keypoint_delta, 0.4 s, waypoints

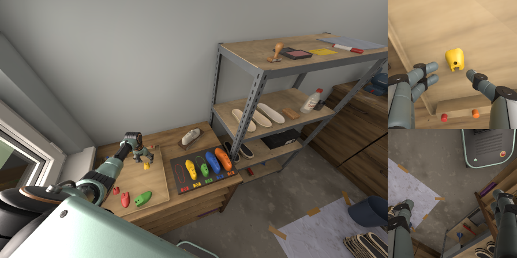R 309 743 -57, 10 99 -3, -87 10 48, 126, tips 0 -75 146, 12 74 147, -12 74 147. L -318 799 482, 3 100 1, -100 3 -2, 46, tips 0 32 146, 12 -31 146, -12 -31 146. Base. Camera 1680, 0 72 70, 100 0 0

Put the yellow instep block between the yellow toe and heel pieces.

R500500500500500500500500500i500500500m500500500 L495538499502499498493500501t500500500i500500500m500499500 B500500500
